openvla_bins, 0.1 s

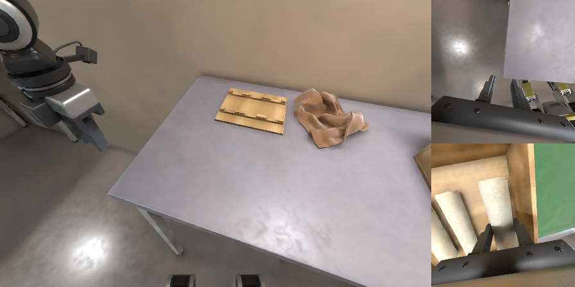R 748 139 265, 19 69 70, 94 9 -34, 43. L -246 -7 359, 0 66 75, 89 34 -30, 33. Base. Head 0 49. Camera 398, 0 -66 -75

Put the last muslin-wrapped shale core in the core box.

129 133 134 128 130 129 81 128 128 128 128 128 128 77 128 128 128 128 128
